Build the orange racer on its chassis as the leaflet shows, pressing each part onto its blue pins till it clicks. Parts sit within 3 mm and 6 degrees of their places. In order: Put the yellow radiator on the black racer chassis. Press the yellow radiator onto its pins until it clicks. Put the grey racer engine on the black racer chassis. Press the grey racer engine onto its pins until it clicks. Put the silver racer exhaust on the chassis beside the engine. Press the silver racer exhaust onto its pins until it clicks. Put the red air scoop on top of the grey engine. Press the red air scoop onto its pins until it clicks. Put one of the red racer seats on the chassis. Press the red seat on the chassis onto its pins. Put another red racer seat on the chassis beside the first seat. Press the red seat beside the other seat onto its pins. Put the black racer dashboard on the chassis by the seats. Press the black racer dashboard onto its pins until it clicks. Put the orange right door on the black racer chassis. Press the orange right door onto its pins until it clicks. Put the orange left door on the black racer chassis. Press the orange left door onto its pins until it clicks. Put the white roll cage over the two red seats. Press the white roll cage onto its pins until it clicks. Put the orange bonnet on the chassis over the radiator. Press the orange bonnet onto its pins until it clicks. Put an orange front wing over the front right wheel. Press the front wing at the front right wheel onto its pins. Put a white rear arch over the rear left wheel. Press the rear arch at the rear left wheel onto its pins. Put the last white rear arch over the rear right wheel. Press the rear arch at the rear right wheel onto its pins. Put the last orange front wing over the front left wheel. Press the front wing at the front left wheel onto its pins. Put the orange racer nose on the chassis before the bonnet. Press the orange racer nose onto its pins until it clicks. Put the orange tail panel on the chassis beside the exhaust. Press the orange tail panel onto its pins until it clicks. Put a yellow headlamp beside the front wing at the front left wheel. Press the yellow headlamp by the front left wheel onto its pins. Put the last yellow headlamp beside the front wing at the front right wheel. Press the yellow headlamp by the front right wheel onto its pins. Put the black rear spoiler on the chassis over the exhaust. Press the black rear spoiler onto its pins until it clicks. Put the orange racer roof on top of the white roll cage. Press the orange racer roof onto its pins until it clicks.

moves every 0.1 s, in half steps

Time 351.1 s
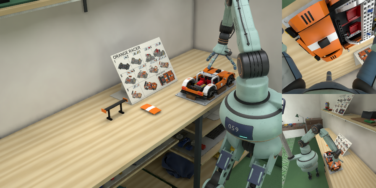C527 R608703734480597489402481510142t500391627i595555629m406554630e616583676

R494532500503476505500
R498524499501490502500
R500508500
hold
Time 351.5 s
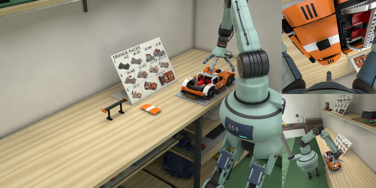C527 R607708734479597488402478498142t500391627i595555629m406554630e615586678

hold
R498508499501502498500
R496514499501502496500
R494514498500502500500
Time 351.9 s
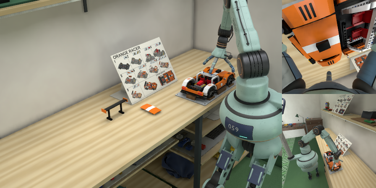C527 R607709734480597489402480499142t500391627i595555629m406554630e615587679

R494510498501500504500
R496508499502500507500
R496510499502500507500
R494514498502500509500
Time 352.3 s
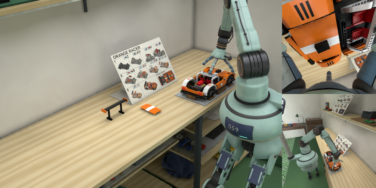C527 R606710734478597490403478500142t500391627i595555629m406554630e615587679

R494516498501500511500
R494516498
R494516498499500510500
hold
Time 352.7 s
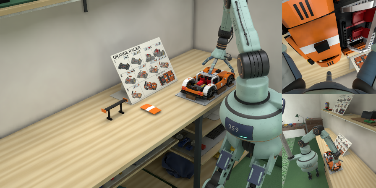C527 R606710734478597491403477499142t500390626i596555628m406554630e615587679

Rt500502501
Ri500501500
R495520496501500513500
R493522496502500515500
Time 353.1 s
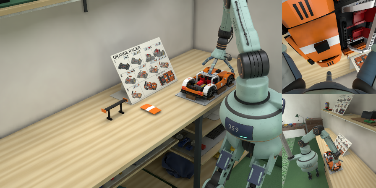C527 R606710734478597491403478499142t500390626i598557627m406554630e615587679

R491524495504500518500
R491528495503500519500t500503502i497499503
R491532495502498521500t500504502i496498503
R489534495502498523500i496497504
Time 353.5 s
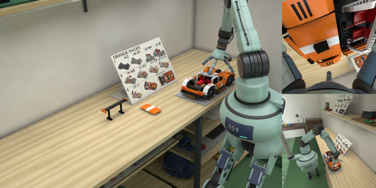C527 R606710734477597493403477499142t500389626i597558626m406554630e615586678

Rt500505502i495497504
Ri496496504
Rt500506503i497495504
R488536499i497494504
R488536499501502521500
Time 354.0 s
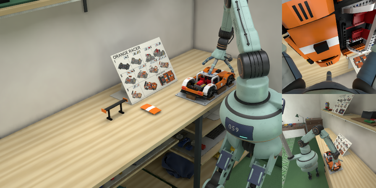C527 R606710733477597493403476497142t500390626i596559627m406554630e615586678

R492530500500502516500t500506503i497493505
R494524500497502510500i497492505
R498516501499502504500t500506503i497492505
R500506500501498502500i495493506
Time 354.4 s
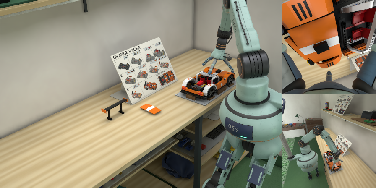C527 R606711733480597491402479500142t500392627i598556627m406554630e614587679

R504490501499498502500
R504472501498498499500t500501500i494494505
R495442496t500496498i496497503
R480422488502496501500t500504505i493498503m506496504
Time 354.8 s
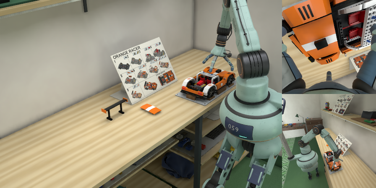C527 R606704733481597488402481500142t500395629i592549633m406554630e614584676

R458430472502490499500t500511511i487496509m511493509
R434448461503486497500m511493508
R423466454503484497500t500512508i489495508m510494507
R422480452501484496500t500513508i489494508m511494508
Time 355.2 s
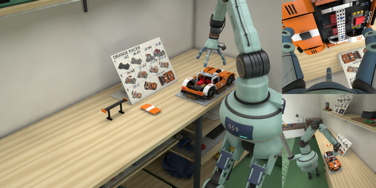C527 R595692727484598489402483492142t500405639i581546640m416548638e606575665

R422486452501484496500t500511507i489494506m510494508
R421486454501484496500t500508504i490494503m509495506
R419484453501484496500t500507502i490494501m511494503
R420484451501484496500t500507500i489494500m512493501
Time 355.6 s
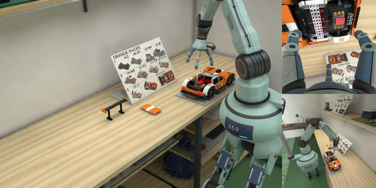C527 R576688715489599489403487478142t500419646i566538647m430541646e597571655

R422486452501484496500t500506500i489494500m511494500
R421488454501484496500t500505500i490494500m510494500
R421492454501484496500t500510500i489494500m511494500
R419494453501486498500t500510500i489494500m511494500
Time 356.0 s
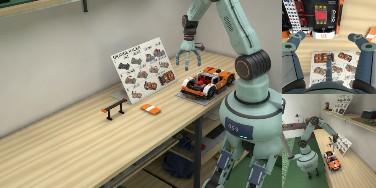C527 R560686706494599489406491467120t500426647i555531647m442533646e588570647

R419496455499486498500t500509500i489494500m511494500
R417500455499486498500t500508500i489494500m511494500
R418504453499486496500t500508500i490494500m511494500
R419506453499486496500t500509500i490494500m510494500
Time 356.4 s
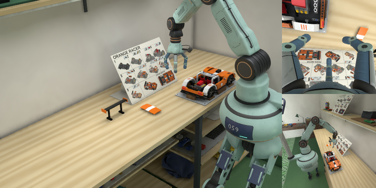C527 R540686694499599488410494456088t500440647i540523647m457525646e580572642

R417508455501488498500t500510500i490494500m510494500
R418510457500488500500t500510500i496498500m510494500
R419512455499488498500t500510500i495498500m504497500
R417514455499488498500t500512500i497498500m504497500
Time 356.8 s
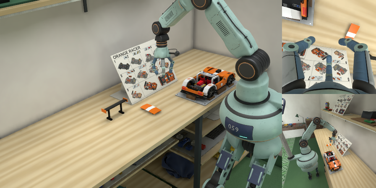C527 R522688684503599488415496448066t500452647i532519647m468519647e570576639

R415514454499488498500t500512500m503498500
R416514457499488498500t500501500m502499500
R416514457499488498500t500509498i486492496m515492496
R417514455498488499500t500505500i499500500m501500500
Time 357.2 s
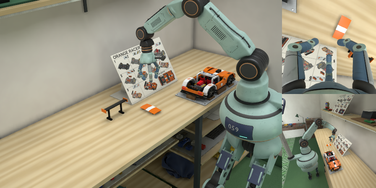C527 R503691674507599488420498440052t500461646i527515646m472516646e560585636

R419514455498488499500t500511497i489494496m511494496
R417516455499488498500t500500501i506504502m494503502
R415516454499488498500
R415514456499488498500
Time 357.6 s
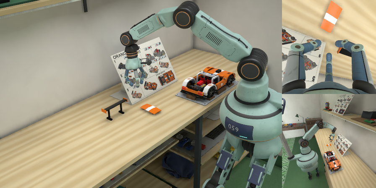C527 R485694664510599488426500433046t500467646i526515646m474515646e549596634

R418514457499488498500
R424516459498490499500
R442524470500492500500
R465532482500494500500
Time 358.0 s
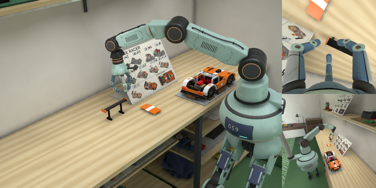C527 R470697656513598488431500428051t500466647i529517647m471517647e539613632

R484522491
hold
hold
hold
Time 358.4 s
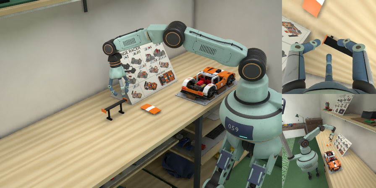C527 R467701654513598488433500426051t500466647i529517647m471517647e538616632

hold
R502522494
R505542491t500506500i494496500m506497500
R502548492499502502500i497498500m503498500
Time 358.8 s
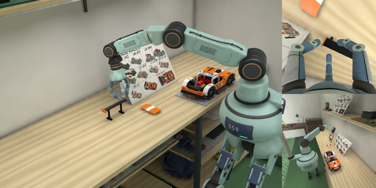C527 R468705653513598488432500426049t500467647i528516647m472516647e537617631

R501540496t500505499i494496498m507496498
R501524498500500500500t500505500i495497500m504498500
Rt500505500m504498500
Rt500502500i501501500m499501500
